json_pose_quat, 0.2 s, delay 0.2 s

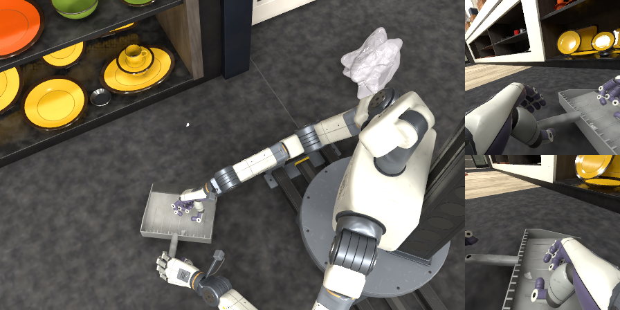R 587 125 54, 1 60 -80, 100 -3 -1, 19, tips 17 23 106, 17 70 107, 6 44 74, -10 40 66, -21 39 59. L 562 277 93, 44 -45 -78, -90 -22 -38, 47, tips 15 -16 124, 21 -78 125, 4 -78 125, -13 -78 122, -28 -80 109. Base. Camera 219 699 1731, 16 -45 -88, -94 -34 1
{"right": {"position": [0.587, 0.125, 0.054], "rotation": [0.223, -0.682, -0.659, -0.225], "gripper": 0.019, "thumb": [0.017, 0.023, 0.106], "index": [0.017, 0.070, 0.107], "middle": [0.006, 0.044, 0.074], "ring": [-0.010, 0.040, 0.066], "little": [-0.021, 0.039, 0.059]}, "left": {"position": [0.562, 0.277, 0.093], "rotation": [0.026, 0.708, -0.623, 0.331], "gripper": 0.047, "thumb": [0.015, -0.016, 0.124], "index": [0.021, -0.078, 0.125], "middle": [0.004, -0.078, 0.125], "ring": [-0.013, -0.078, 0.122], "little": [-0.028, -0.080, 0.109]}, "base": [0.000, 0.000, 0.000]}

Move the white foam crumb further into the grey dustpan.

{"right": {"position": [0.589, 0.158, 0.010], "rotation": [0.188, -0.698, -0.661, -0.200], "thumb": [0.016, 0.023, 0.106], "index": [0.016, 0.070, 0.107], "little": [-0.021, 0.039, 0.060]}, "left": {"position": [0.583, 0.254, 0.053], "rotation": [0.027, 0.707, -0.624, 0.332], "index": [0.021, -0.077, 0.125]}}
